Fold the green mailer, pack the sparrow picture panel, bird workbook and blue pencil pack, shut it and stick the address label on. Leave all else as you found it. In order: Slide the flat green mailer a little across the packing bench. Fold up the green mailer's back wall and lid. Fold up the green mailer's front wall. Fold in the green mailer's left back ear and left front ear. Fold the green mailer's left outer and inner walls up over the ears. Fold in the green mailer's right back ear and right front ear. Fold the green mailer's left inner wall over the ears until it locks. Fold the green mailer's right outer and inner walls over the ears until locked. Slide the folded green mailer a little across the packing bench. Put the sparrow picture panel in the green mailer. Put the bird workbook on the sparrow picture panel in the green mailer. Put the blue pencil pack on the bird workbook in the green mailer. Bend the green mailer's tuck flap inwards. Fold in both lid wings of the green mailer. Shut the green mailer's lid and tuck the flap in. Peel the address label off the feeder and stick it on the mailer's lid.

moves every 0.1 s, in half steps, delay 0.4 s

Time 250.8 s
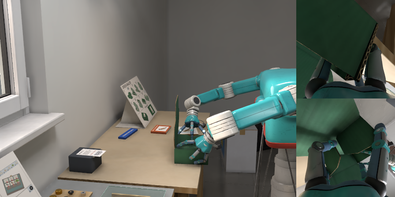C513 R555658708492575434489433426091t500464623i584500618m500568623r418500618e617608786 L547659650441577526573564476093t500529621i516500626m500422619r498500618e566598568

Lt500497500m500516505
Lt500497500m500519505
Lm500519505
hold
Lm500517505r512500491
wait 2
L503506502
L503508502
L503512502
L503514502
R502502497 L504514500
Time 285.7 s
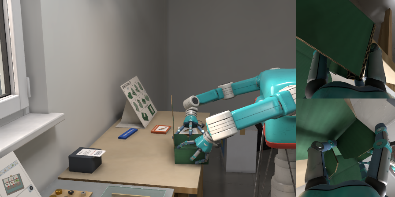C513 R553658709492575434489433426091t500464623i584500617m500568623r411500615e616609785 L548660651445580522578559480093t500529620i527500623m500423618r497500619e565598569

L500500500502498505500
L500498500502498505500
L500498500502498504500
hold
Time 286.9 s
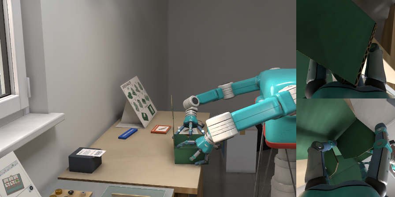C513 R553658709492575434489433426091t500464623i584500617m500568623r411500615e616609785 L548660650440577523574564480101t500533622i533500622m500419616r498500619e566600570

Ri500500501
Ri497500503
Ri495500504 Lt500503498i492500498m500501500r501500497
Ri492500505 Lt500504497i491500496r500500497
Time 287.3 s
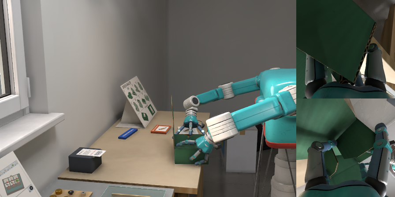C513 R553658709492575434489433426091t500464623i584500617m500568623r411500615e616609785 L548660650440577523574564481104t500533623i539500621m500415614r500500619e566600569

Ri491500505 Lt500505497r500500497
Ri496500502 Li493500496r505500495
L502498501500498500500t500505501i496500498r509500493
L502498501500494500500t500503504i499500500r513500493
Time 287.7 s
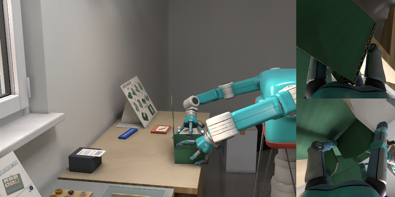C513 R553658709492575434489433426091t500464623i586500617m500568623r411500615e616609785 L548660650440577523575564481104t500533623i532500623m500416614r498500619e566599569

L502498501499492502500e496502511
L502500501499490502500t500500502i505500502r504500499e495502513
Lt500500502i507500503r506500498
Lt500501502i507500503r508500497
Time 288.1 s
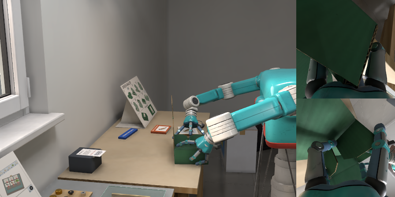C513 R553658708492575434489433426091t500464623i584500618m500568623r411500615e616609785 L548660650440577522575564481105t500535620i528500620m500416614r497500618e566600570

L501500503502498501500t500503502r511500494
Lt500506501i500500501r513500491
Lt500508501i494500499r513500490
Lt500510500i489500497m500506506
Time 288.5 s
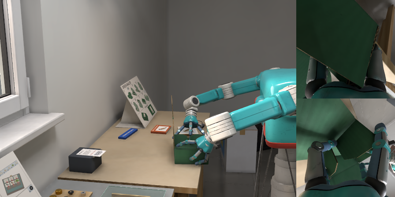C513 R553658709492575434489433426091t500464623i584500618m500568623r411500615e616609785 L548660650439577519576564485103t500532623i534500623m500416614r498500620e565600572

Lt500512500i488500497m500519508r511500491
Lt500513499i489500496
Lt500513500i491500496m500519507r510500492
Li495500497m500519506r509500492
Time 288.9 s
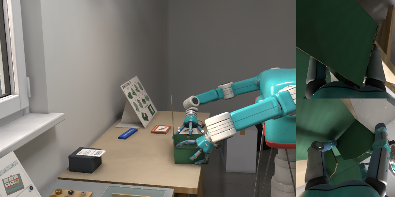C513 R553658709491575434489433426091t500464623i584500617m500568623r411500615e616609785 L548660650439577518576564486103t500532623i536500624m500416614r500500619e565600572

Lt500510502i500500498m500519505
Lt500507503i506500500m500519505r508500492
L506504501
hold
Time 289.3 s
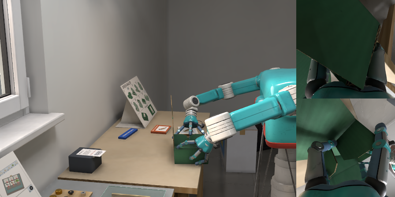C513 R553658709491575434489433426091t500464623i585500617m500568623r411500614e616609785 L547660650438576518575565486099t500536622i527500621m500424619r500500618e565600572

hold
hold
hold
L506506501498502495500
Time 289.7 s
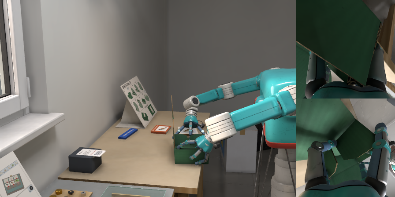C513 R553658709491575434489433426091t500464623i585500617m500568623r411500615e616609785 L547659650438576519575565486097t500537623i532500620m500427620r500500617e565600572

L508506502499500490500
L508508502500500488500
L511508501500502488500t500497499i498500502r500500501
L511508501498502487500t500494499i496500503r501500502
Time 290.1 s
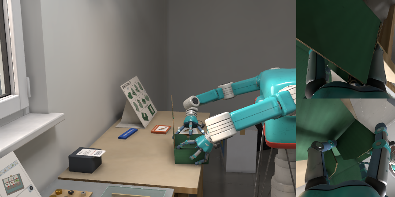C513 R553658709491575434489433426091t500464623i585500617m500568623r411500614e616609785 L547659650438576519575565486096t500537623i533500620m500427620r500500616e565600572

L509510500498502487500t500491497i493500502
Lt500497499i493500502r505500500
Lt500502501r507500498
L506510501i497500499r508500494
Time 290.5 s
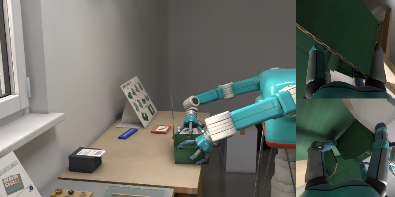C513 R553658709491575434489433426091t500464623i585500617m500568623r411500615e616609785 L548659650441579519578561487099t500537623i533500622m500425619r499500618e565599571

hold
hold
L505510498
hold
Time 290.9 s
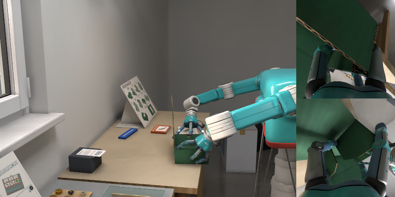C513 R553658709491575434489433426091t500464623i585500617m500568623r411500614e616609785 L548659650443580519579559487095t500533623i528500624m500424619r499500620e565599571

hold
L506510497
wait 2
Li504500499r492500505
Li507500498r485500508
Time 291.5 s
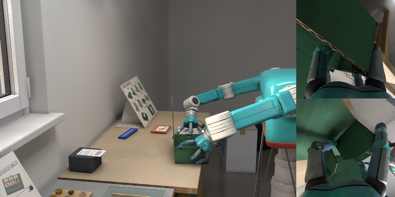C513 R553658709491575434489433426091t500464623i585500617m500568623r411500614e616609785 L548659650443580519579560486097t500535623i529500623m500424619r500500619e565599571

Li508500497r482500508
Li507500497r490500504
Li503500498r501500499
Li498500500r506500497
Li492500503r507500498
